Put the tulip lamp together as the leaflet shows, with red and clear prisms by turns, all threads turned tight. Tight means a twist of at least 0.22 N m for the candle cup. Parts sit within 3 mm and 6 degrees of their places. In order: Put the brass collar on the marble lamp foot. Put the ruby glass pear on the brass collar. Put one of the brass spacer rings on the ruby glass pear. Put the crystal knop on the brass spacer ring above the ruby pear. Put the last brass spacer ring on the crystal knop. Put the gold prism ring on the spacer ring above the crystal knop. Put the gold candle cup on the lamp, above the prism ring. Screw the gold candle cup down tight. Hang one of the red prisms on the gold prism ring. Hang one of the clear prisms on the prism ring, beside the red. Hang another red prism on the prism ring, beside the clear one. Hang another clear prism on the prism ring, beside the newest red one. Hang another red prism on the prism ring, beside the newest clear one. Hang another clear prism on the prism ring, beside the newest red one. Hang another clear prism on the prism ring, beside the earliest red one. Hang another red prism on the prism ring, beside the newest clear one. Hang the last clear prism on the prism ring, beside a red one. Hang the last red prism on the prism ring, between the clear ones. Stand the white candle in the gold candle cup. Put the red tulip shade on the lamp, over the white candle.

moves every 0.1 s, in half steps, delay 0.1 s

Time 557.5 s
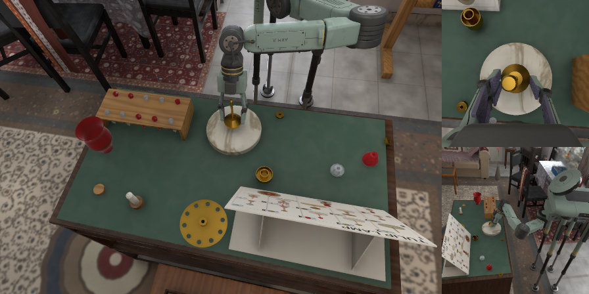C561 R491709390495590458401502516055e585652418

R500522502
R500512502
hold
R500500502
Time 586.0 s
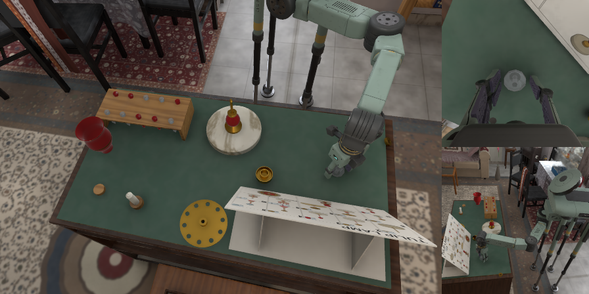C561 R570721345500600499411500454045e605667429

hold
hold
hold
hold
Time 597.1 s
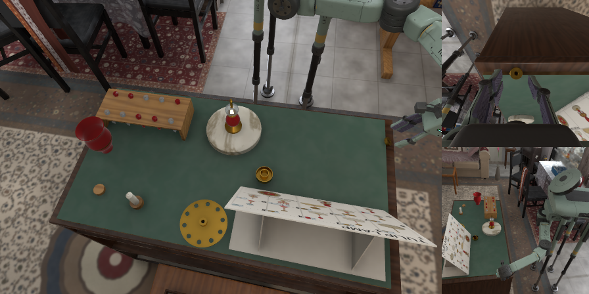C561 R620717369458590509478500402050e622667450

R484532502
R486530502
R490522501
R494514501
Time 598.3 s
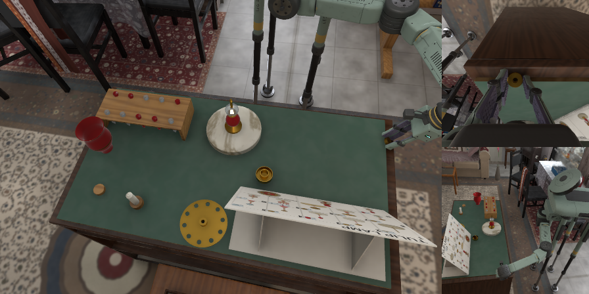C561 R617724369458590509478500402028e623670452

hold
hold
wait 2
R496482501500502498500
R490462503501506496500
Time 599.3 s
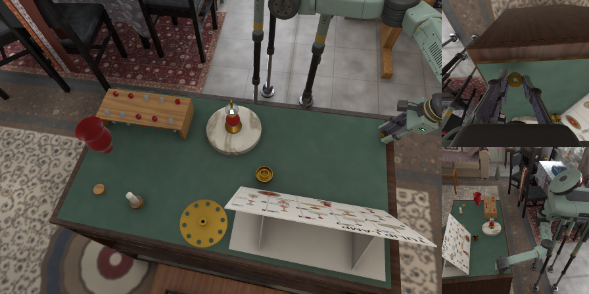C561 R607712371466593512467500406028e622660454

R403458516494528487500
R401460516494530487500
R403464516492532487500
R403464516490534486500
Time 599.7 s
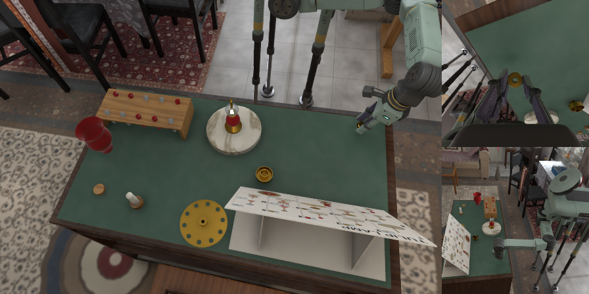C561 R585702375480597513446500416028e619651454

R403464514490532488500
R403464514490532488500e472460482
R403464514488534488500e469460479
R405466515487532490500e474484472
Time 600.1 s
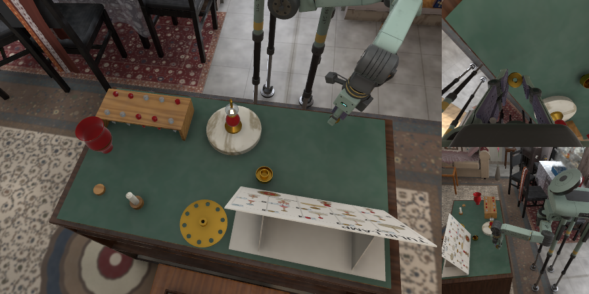C561 R563694378493599508426501432028e613643449

R407466515487532492500e475500464
R405466515485532492500e469490465
R401464516485534492500e461480464
R401464516485534494500e460498454
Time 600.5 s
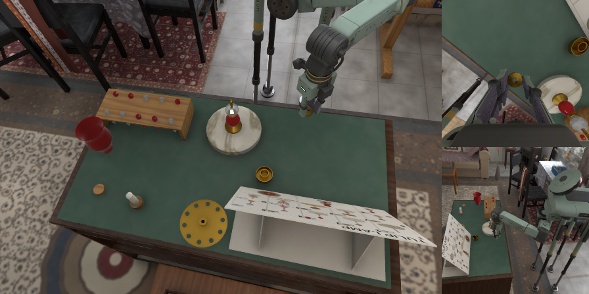C561 R542687382502600497412500453028e606640441

R403464514483532493500e456498453
R399464514482532495500
R396464517484532496500
R397464515484530498500e440498453
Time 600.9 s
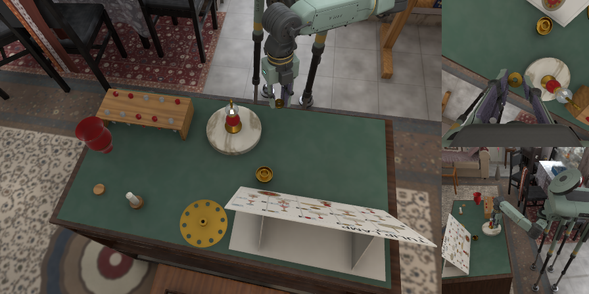C561 R520679385504599484403500476028e595637432

R403470514484528500500e440506453
R407474513486526500500
R419482513488520500500
R436494511492514501500
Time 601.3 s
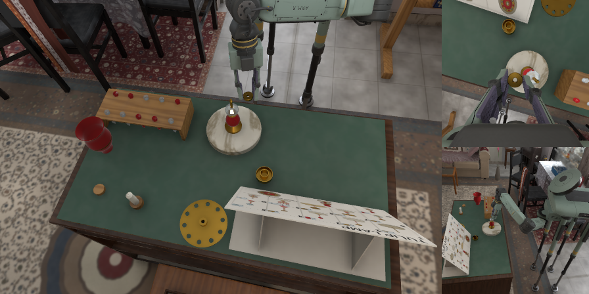C561 R499672388501596473400501497028e582636424

R461506504496510501500
R482514501496508501500
R494512501
hold
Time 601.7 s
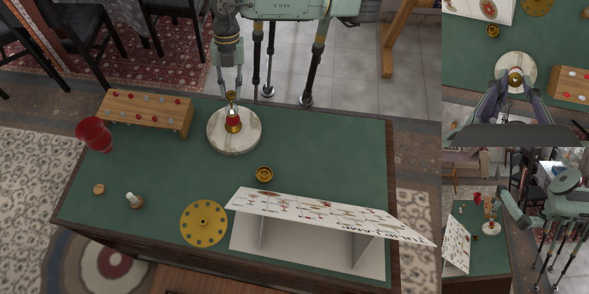C561 R491674389499595469400500504028e579636422

hold
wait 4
R500502500502500498500
R500506500507500497500
R500510500508500497500
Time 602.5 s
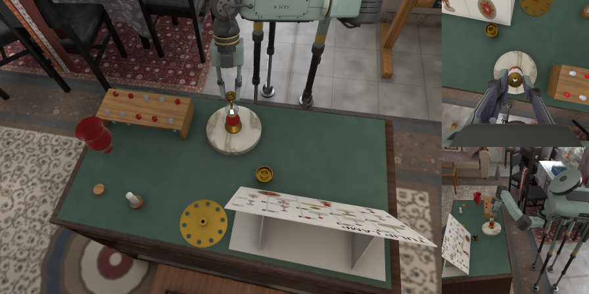C561 R491674389500595470400501504028e578636422

R500510500
R500510500
R500510502
R500512500
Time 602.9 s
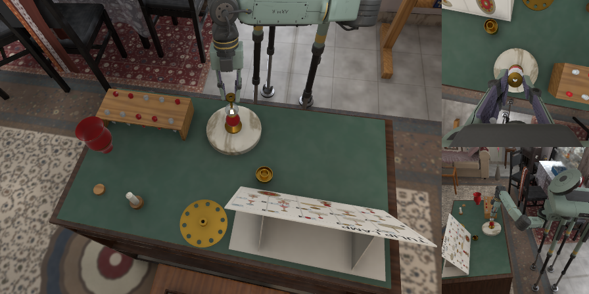C561 R491677389500596473400502504028e578637421

R500512500
R500516500
R500518500
R500518500
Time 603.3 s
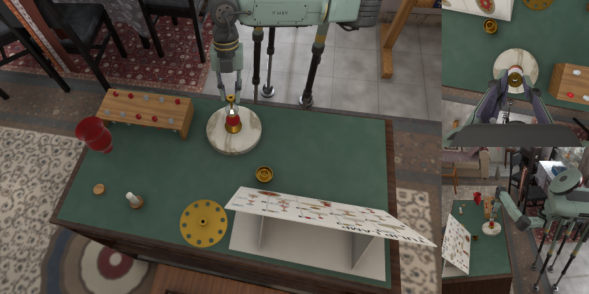C561 R491678389500596472400501504028e578637421

R500502498500500500500
R500500500502500500500
hold
hold
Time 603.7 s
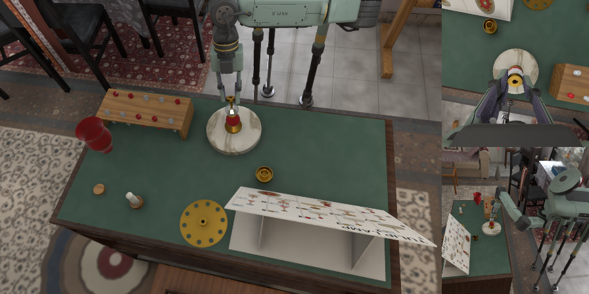C561 R491678389500596472400501504028e578638421

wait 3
R500498500
hold
R500500498
R500506498
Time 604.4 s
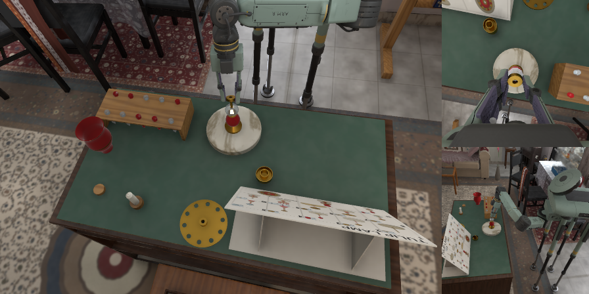C561 R491678389500596472400501504028e578638421

R500510500
R500510500
R500510500
hold
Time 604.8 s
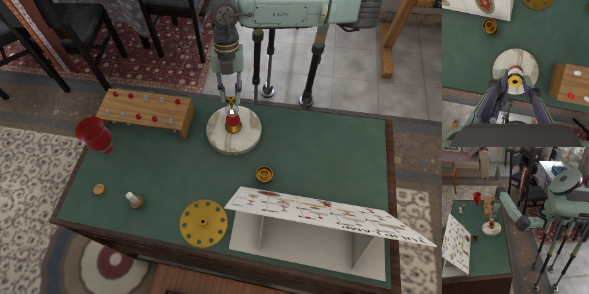C561 R491679389500596472400501504028e578638421

hold
R500504500
R500500500
R500498500
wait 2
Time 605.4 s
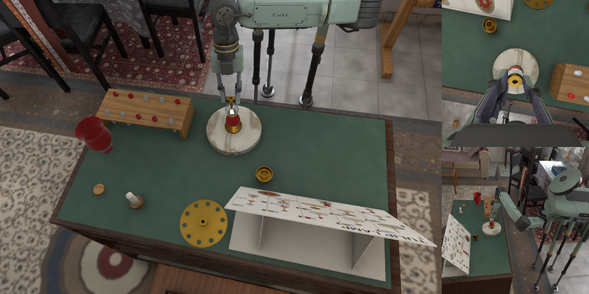C561 R491679389500596472400501504028e578638421

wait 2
R500500502
R500504502
R500506500
R500508500
R500510500
hold
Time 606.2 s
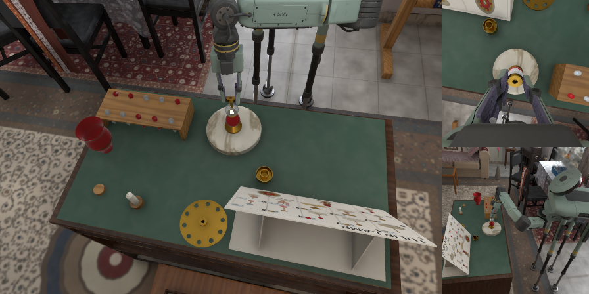C561 R491679389500596472400501504028e578638421

hold
R500504500
R500500500
R500498502
hold
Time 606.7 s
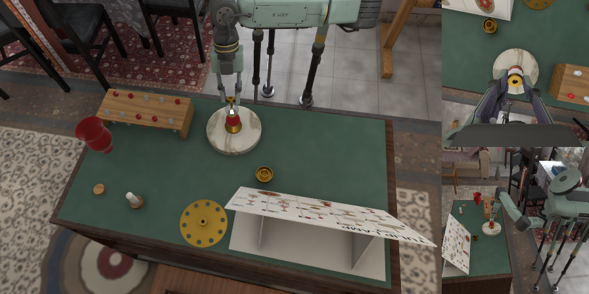C561 R491679389500596472400501504028e578638421

hold
R500498500
hold
R500500498
R500504498
R500506498
R500508498
R500510498
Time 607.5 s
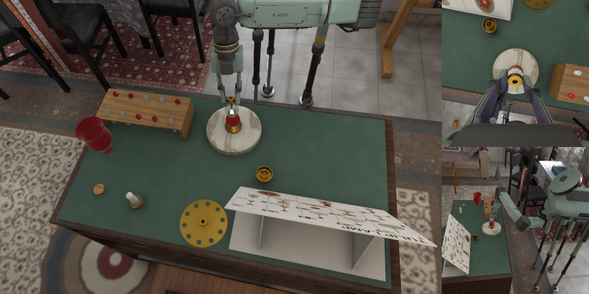C561 R491679389500596472400501504028e578638421

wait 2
R500504498
R500500498
R500498498
hold
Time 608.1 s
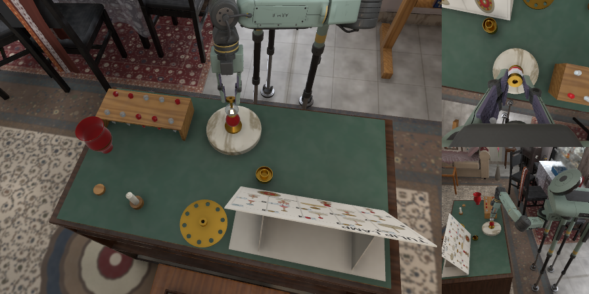C561 R491679389500596473400501504028e578638421

hold
R500498500
hold
R500500502
R500504502
R500506502
R500508502
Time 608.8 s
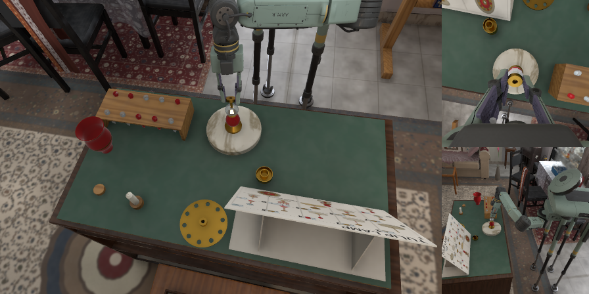C561 R491679389500596472400501503028e578638421

R500510500
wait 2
R500504502
R500500502
R500498502
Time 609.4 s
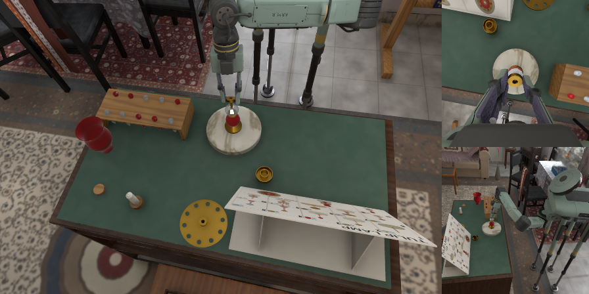C561 R491679389500596472400501503028e578638421

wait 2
R500498500
hold
R500500498
R500504498
R500506498
R500510498
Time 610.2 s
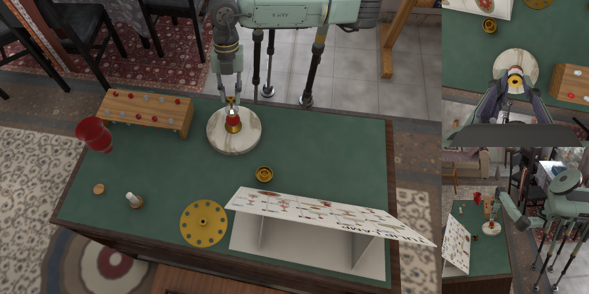C561 R491679389500596472400501504028e578638421

hold
hold
R500504498
R500500498
R500498498
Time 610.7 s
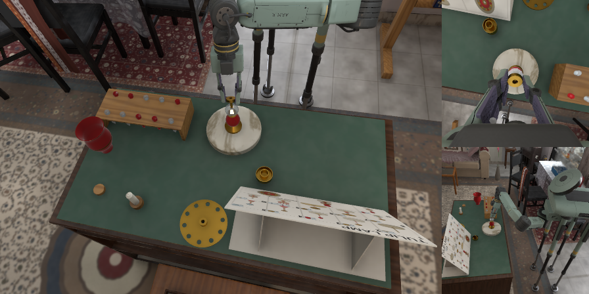C561 R491679389500596472400501504028e578638421

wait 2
R500498500
hold
R500500502
R500504502
R500506502
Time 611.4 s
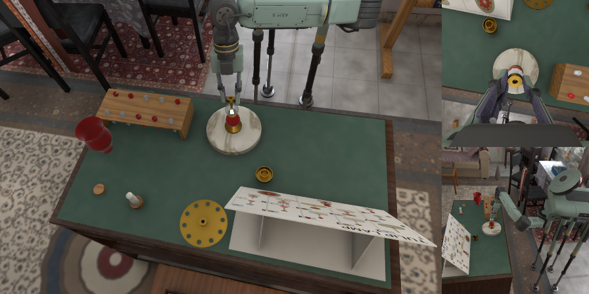C561 R491679389500596472400501503028e578638421

R500508500
R500510500
hold
hold
R500496500
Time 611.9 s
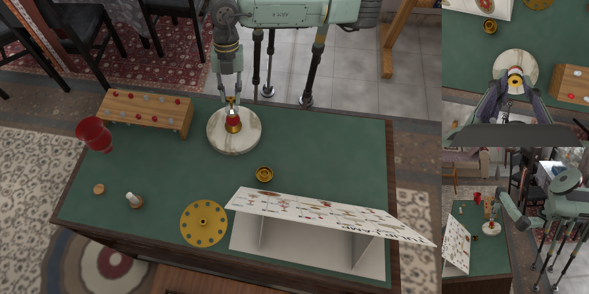C561 R491679389500596472400501504028e578638421

R500484500504500499500
R500476500510500499500
R500480498520500499500
R499490496529500498500
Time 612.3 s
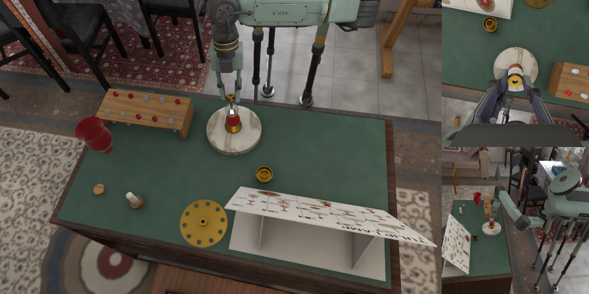C561 R491675388501599483400501504028e576638420

R499496496533500499500
R498498498535500499500
R501498496535500499500
R501500496531500498500
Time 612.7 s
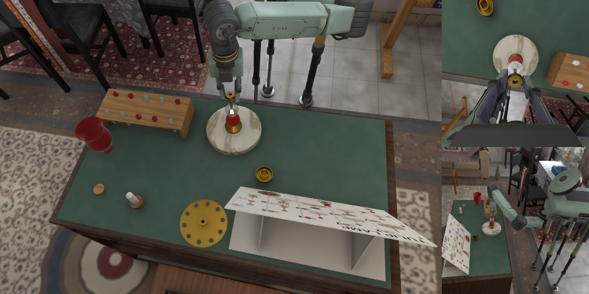C561 R491674388501600507400501504028e570641416

R500502498524500499500
R500500500512500500500
hold
R500500500
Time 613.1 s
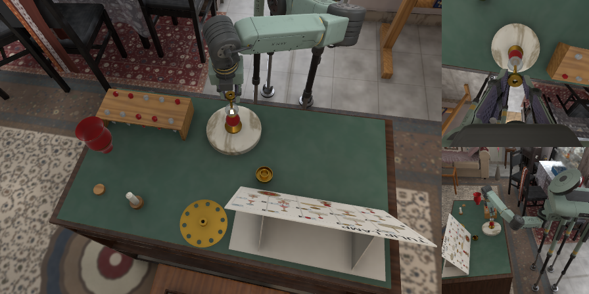C561 R491674388501598518400501504028e567643414

hold
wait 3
R500502500502500500500
R500506498504500501500
R499510496506500499500
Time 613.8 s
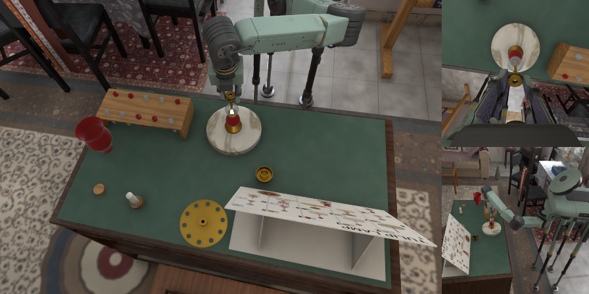C561 R491675387501598519400500504028e567644413

R499510496
R500510500
R500508500
R500508500
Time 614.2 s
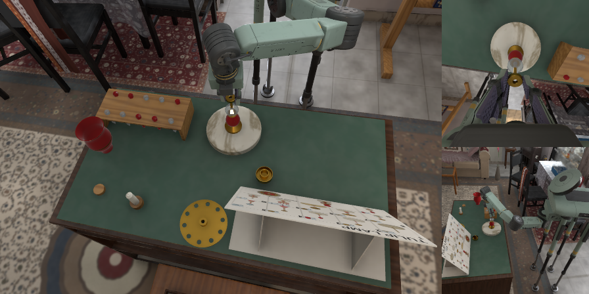C561 R491677387502598521400501504028e566645413

R500508500
R500508500
R500508500
R500510500
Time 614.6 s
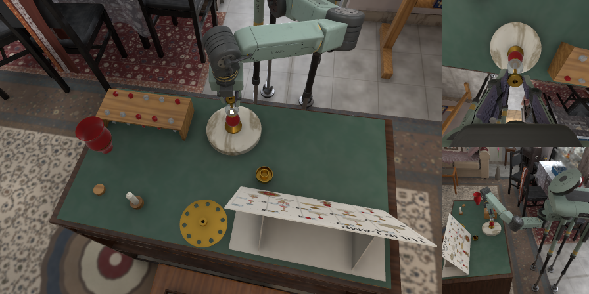C561 R491679387502598521400501504028e567646412

R500510500
R500508500
R500506500
hold
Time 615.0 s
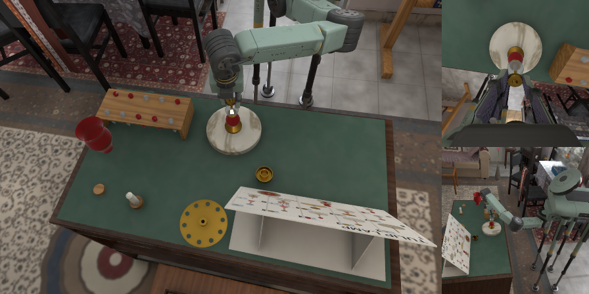C561 R491681387502598521400501504028e567647412

hold
hold
R500512500
R500524500
R500524500
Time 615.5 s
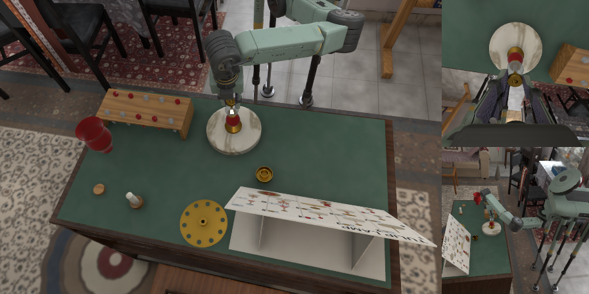C561 R491684387502598521400501504028e568649412

R500516500
hold
hold
hold
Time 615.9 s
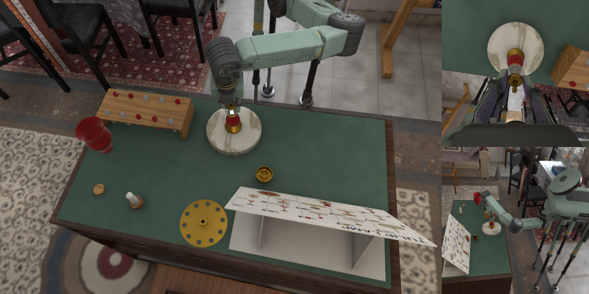C561 R491686387502598521400501504028e568650412

R500500500500500500515
hold
hold
hold
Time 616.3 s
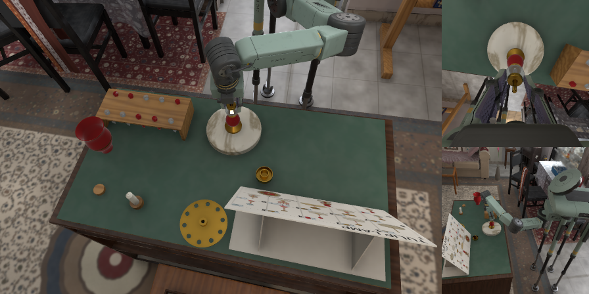C561 R491686387502598521400501504041e568650412

hold
hold
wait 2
R500488500
R500472500
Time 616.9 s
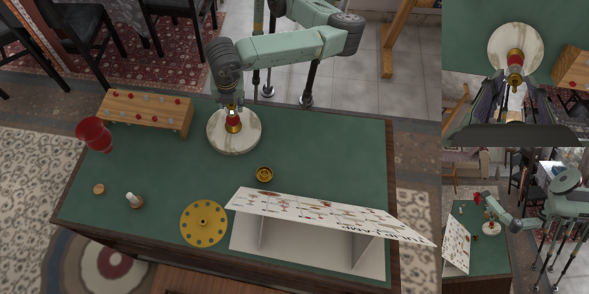C561 R491684387502598521400501504043e568649412

R500458500
R500450500
R500452500
R500462500
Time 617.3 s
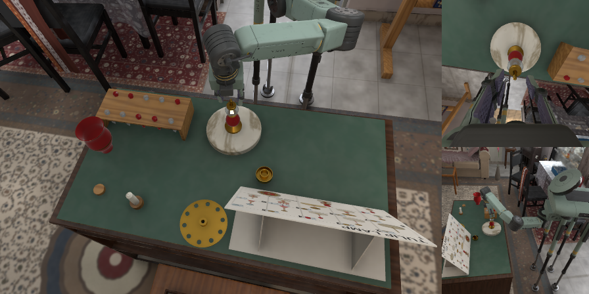C561 R491675387502598521400501504043e566645413

R500474500
R500484500e497486506
hold
R500498500
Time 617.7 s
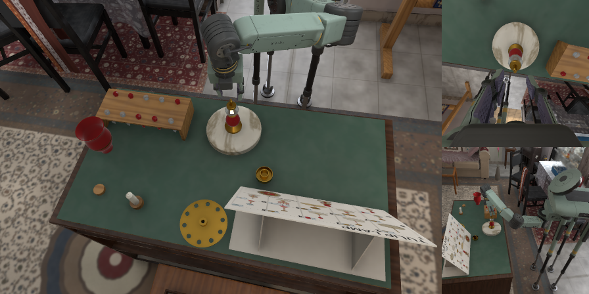C561 R491671387502598521400501504043e565642414

hold
hold
B503498500
B510491500
B521482500
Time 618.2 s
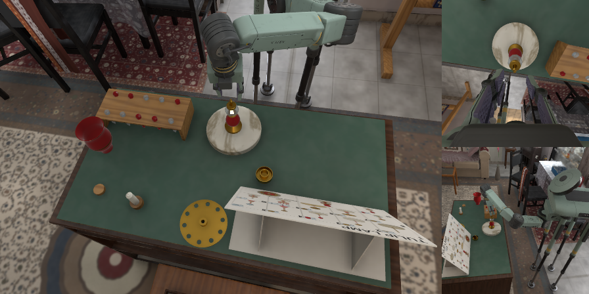C561 R489670386502598521400501504043e563642413

B532474500
B538468500
B540466500
B540466500
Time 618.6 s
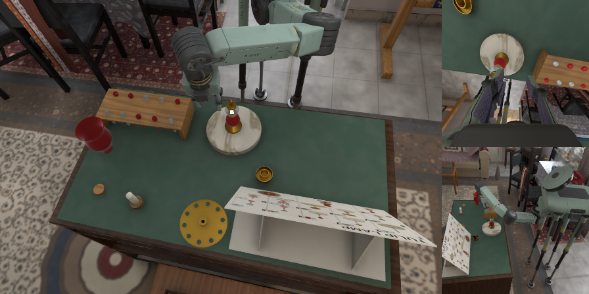C561 R471671376502598521400501504043e544642403

B535470500
B529476500
B519484500
B508493500
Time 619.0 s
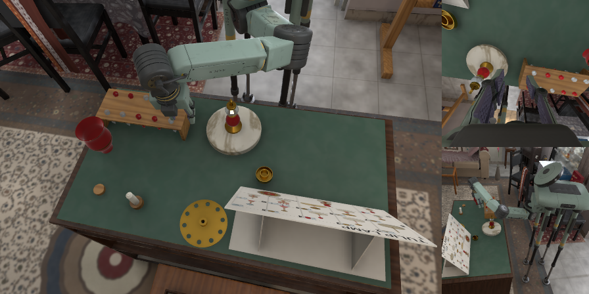C561 R455671368502598521400501504043e529642395

hold
hold
hold
hold
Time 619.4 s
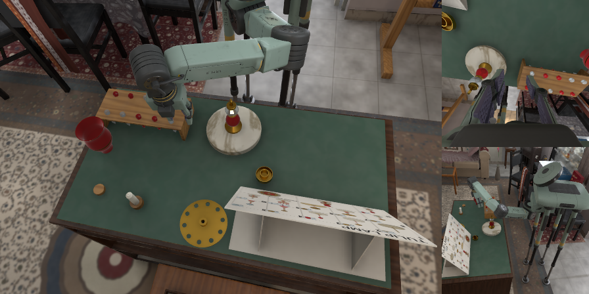C561 R455671368502598521400501504043e529642395

hold
hold
R503498482498500500503
R508498461498498500503
R511500439496496501503
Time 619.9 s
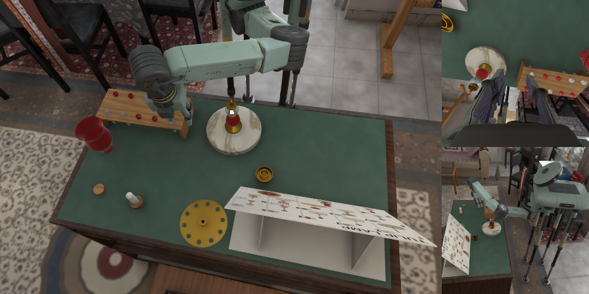C561 R456670365502598520400501504044e528642395

R513508421494496501500
R515524413492494499500
R517540410492494501500
R517552413490494501500
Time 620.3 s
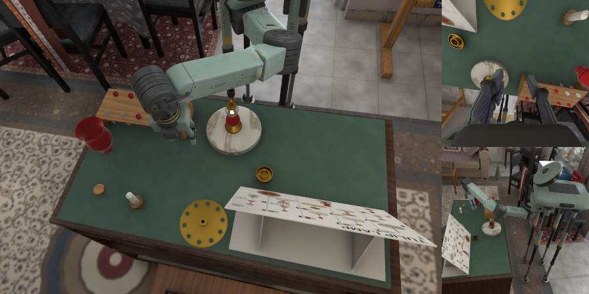C561 R459674348501599516400501500046e523645392

R516562415488492500500
R514564419488492500500
R514562417490492501500
R514564417490494499500
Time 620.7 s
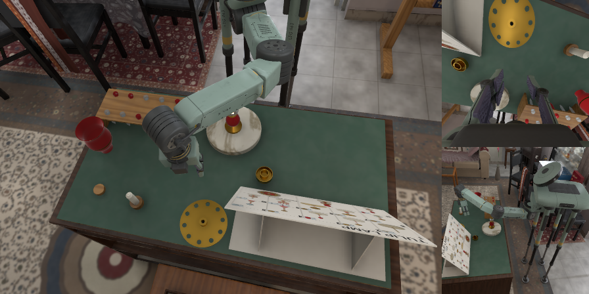C561 R463687330500600510400500494046e518652389

R514564419488494498500
R513566427490494501500
R508566443490494501500
R505562462492496499500
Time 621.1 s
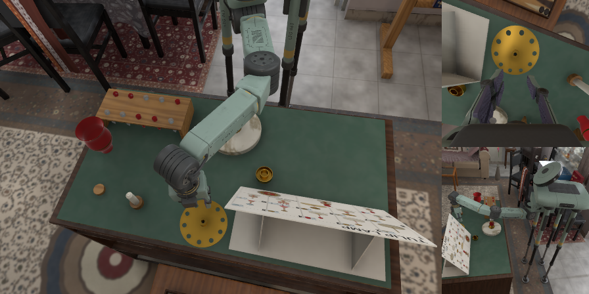C561 R466703312499600503401500489046e511659387

R503554480494496499500
R501540490
R501526496496498499500
R500514500
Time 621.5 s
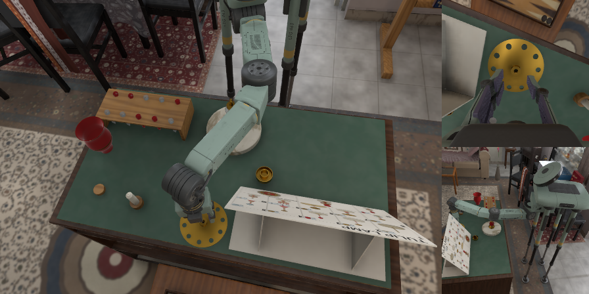C561 R466711309500600501401500487046e512663386

hold
hold
hold
hold
R498514498
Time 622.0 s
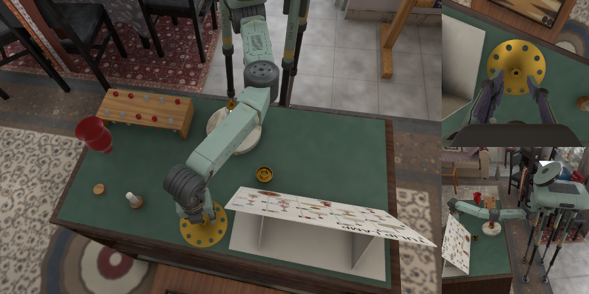C561 R466713309500600500401500487046e513663386

R496528497
R496536497
R498532500
R500524500
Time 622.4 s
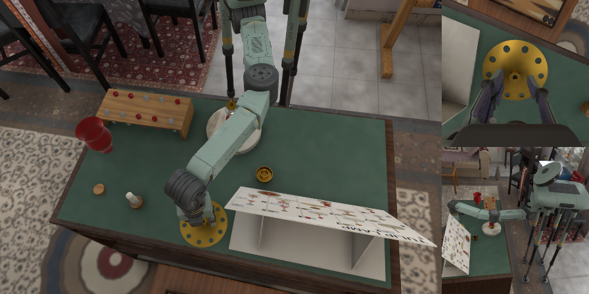C561 R466720309500600500401500487046e513667385

R502516500
R500508500
hold
R500500500500500500468
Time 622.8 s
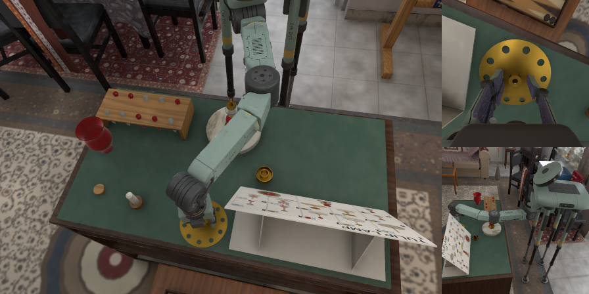C561 R466721309500600500401500487046e513668385

hold
hold
hold
hold
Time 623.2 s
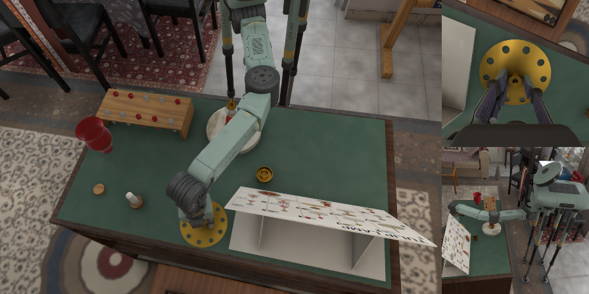C561 R466721309500600500401500486023e513668385

hold
hold
hold
hold
